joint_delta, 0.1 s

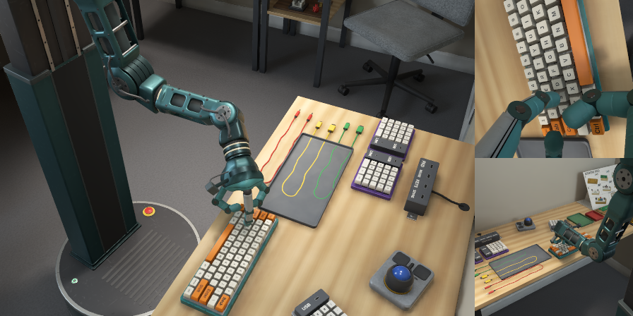R joints -8 8 83 -53 -53 -115, 540 -49 863, 29 -23 -93, -72 58 -37, 10, tips 0 0 153, 17 10 113, -17 10 113. Torso joints 779. Base. Camera 959 -689 1784, -42 60 -69, 82 57 0

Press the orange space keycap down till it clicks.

R578459546544557432500i500500500m500500499 B500500500
